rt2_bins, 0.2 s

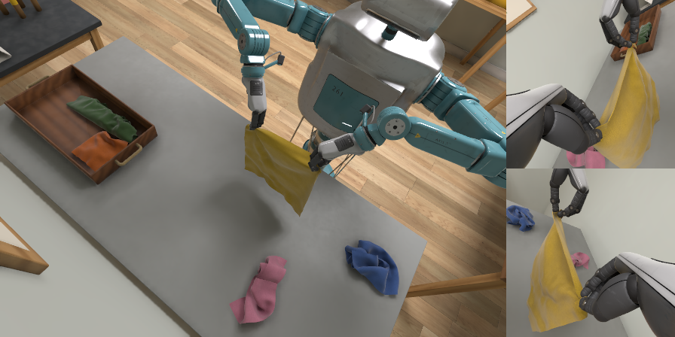R 468 -173 1129, 6 6 -100, 74 67 9, 0, tips 15 42 122, 21 55 124, 4 57 124. L 469 55 1131, 7 -6 -100, -79 61 -9, 0, tips 16 -41 122, 21 -56 124, 4 -56 124. Base. Camera 938 69 1792, -44 -20 -87, -59 80 12

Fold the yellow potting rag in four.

0 128 128 128 128 128 128 255 128 128 128 128 128 128 128 128 128 128 128 128 128 128 128 255 128 128 128 128 128 128 128 128 128 128 128 128
